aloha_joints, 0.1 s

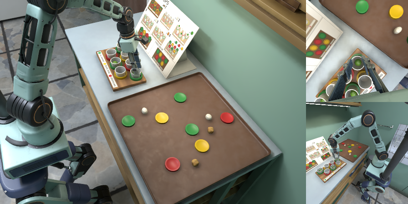R joints -36 27 -11 102 -8 47 70, 508 195 85, 17 -13 -98, -60 -80 0, 37. Torso joints 289. Base. Camera 135 -652 918, 31 57 -76, 89 -45 4
[-0.635, 0.473, -0.184, 1.773, -0.145, 0.814, 1.214, 0.27, 0.289, 0.000, 0.000, 0.000]

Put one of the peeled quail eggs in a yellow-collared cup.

[-0.617, 0.440, -0.185, 1.754, -0.146, 0.857, 1.178, 0.32, 0.289, 0.000, 0.000, 0.000]
